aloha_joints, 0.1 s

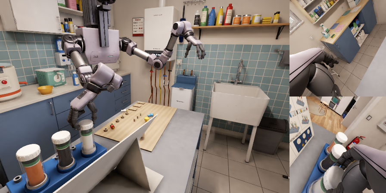R joints 48 -3 58 -40 -100 78, 636 -347 186, 0 0 -100, 9 -100 0, 49, tips 15 12 124, 23 76 125, 5 76 125, -12 42 56, -28 40 51. L joints 57 26 95 27 -115 2, 593 425 424, 0 0 -100, -100 0 0, 96, tips 15 12 123, 26 -105 124, 5 -106 125, -16 -106 122, -40 -102 103. Torso joints 795. Base. Camera 1208 -492 496, -74 59 -33, 62 78 1
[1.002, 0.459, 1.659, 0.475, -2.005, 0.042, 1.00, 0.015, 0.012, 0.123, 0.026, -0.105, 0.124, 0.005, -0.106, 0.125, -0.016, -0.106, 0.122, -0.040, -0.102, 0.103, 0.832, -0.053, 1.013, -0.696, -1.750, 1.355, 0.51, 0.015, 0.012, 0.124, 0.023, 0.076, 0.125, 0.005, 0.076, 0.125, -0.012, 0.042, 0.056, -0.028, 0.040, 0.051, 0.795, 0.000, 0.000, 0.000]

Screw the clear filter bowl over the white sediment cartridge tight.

[1.002, 0.460, 1.659, 0.477, -2.006, 0.043, 1.00, 0.015, 0.012, 0.123, 0.026, -0.105, 0.124, 0.005, -0.106, 0.125, -0.016, -0.106, 0.122, -0.040, -0.102, 0.103, 0.993, -0.050, 0.697, -0.668, -1.873, 1.777, 0.36, 0.017, 0.036, 0.120, 0.022, 0.064, 0.123, 0.005, 0.063, 0.122, -0.012, 0.042, 0.056, -0.027, 0.039, 0.051, 0.795, 0.000, 0.000, 0.000]
